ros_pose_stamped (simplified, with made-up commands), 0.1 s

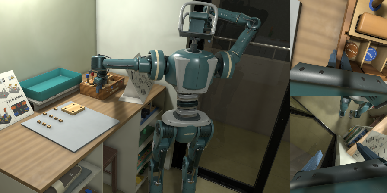R 327 -172 472, 0 1 -100, -34 94 0, 110. L 379 544 65, 11 16 -98, 83 -56 0, 14. Base. Camera -1376 524 869, 89 -17 -43, -15 -99 7
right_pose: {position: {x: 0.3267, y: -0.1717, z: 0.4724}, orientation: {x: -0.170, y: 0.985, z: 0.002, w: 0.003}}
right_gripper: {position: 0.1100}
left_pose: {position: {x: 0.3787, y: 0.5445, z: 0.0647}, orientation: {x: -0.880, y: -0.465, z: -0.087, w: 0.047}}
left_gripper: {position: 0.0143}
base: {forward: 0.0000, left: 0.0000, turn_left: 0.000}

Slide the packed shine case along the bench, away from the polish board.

right_pose: {position: {x: 0.3293, y: -0.1719, z: 0.4717}, orientation: {x: -0.170, y: 0.985, z: 0.003, w: 0.001}}
left_pose: {position: {x: 0.4098, y: 0.5206, z: 0.0636}, orientation: {x: -0.865, y: -0.491, z: -0.094, w: 0.052}}
left_gripper: {position: 0.0002}
base: {forward: 0.0000, left: -0.0001, turn_left: 0.000}
